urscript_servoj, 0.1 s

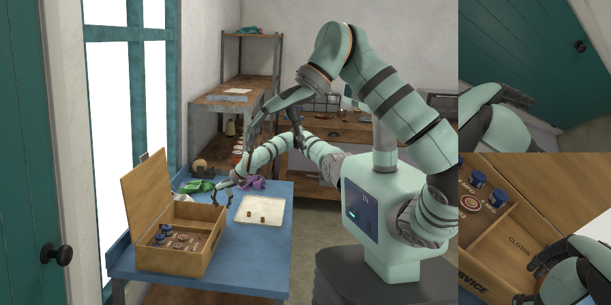R joints 9 97 -8 126 77 -80 101, 431 -421 137, 0 1 -100, 87 -48 0, 31, tips 13 17 104, 18 62 105, 3 61 105. L joints 140 80 -78 81 145 -126 78, 465 289 569, 0 0 -100, -100 0 0, 81, tips 13 10 103, 18 -89 104, 3 -90 105. Torso joints 222. Base. Camera 683 955 758, -19 -94 -28, -98 19 3
servoj([0.1549, 1.6921, -0.1359, 2.2067, 1.3441, -1.4041, 1.7654]) # right
rq_move(156) # right
set_thumb([0.013, 0.017, 0.104]) # right
set_index([0.018, 0.062, 0.105]) # right
set_middle([0.003, 0.061, 0.105]) # right
servoj([2.4501, 1.3880, -1.3649, 1.4079, 2.5306, -2.1930, 1.3586]) # left
rq_move(0) # left
set_thumb([0.013, 0.010, 0.103]) # left
set_index([0.018, -0.089, 0.104]) # left
set_middle([0.003, -0.090, 0.105]) # left
set_torso([0.222])
set_base([0.000, 0.000, 0.0000])

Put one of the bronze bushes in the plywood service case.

servoj([-0.2689, 1.6606, 0.2642, 2.2163, 1.3243, -1.3707, 1.7104]) # right
servoj([2.4527, 1.3856, -1.3646, 1.4066, 2.5317, -2.1963, 1.3613]) # left
set_base([0.000, 0.000, 0.0002])
